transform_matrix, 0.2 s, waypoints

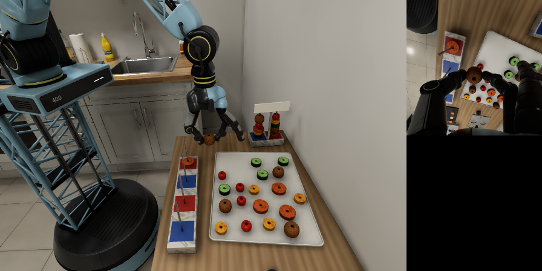R 716 9 161, 0 0 -100, 84 55 0, 31, tips 0 -28 176, 30 100 175, 0 26 178, -30 97 175. Camera 922 -511 546, -33 76 -56, 93 35 -7
matrix: -0.547 0.837 0.005 0.716 0.837 0.547 -0.002 0.009 -0.004 0.003 -1.000 0.161; gripper: 0.031; thumb: 0.000 -0.028 0.176; index: 0.030 0.100 0.175; middle: 0.000 0.026 0.178; ring: -0.030 0.097 0.175

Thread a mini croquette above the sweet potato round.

matrix: -0.433 0.902 -0.002 0.667 0.902 0.433 0.003 0.006 0.004 -0.001 -1.000 0.186; gripper: 0.016; thumb: 0.000 -0.020 0.174; index: 0.030 0.099 0.175; middle: 0.000 0.015 0.175; ring: -0.030 0.095 0.176
